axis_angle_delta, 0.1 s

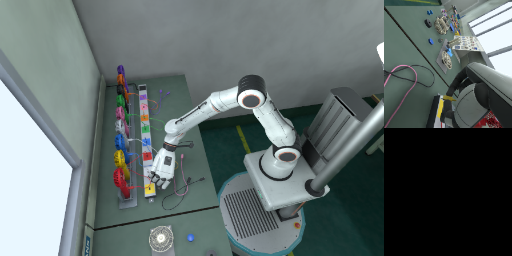R 656 -74 75, 48 2 -88, 19 97 13, 0, tips 24 52 155, 26 80 156, 9 64 89, -14 61 79, -31 60 72. Base. Camera 615 476 1137, -15 -62 -77, -97 25 -1

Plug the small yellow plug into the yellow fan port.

position: -0.1 -0.2 1.0; rotation: 0.57 -0.14 -0.81 9.3; gripper: 0.1; thumb: 0.2 1.2 -0.5; index: 0.2 -1.0 -0.5; middle: 0.0 0.0 0.0; ring: 0.0 0.0 0.0; little: 0.1 -0.1 0.1
base: 0.0 0.0 0.0
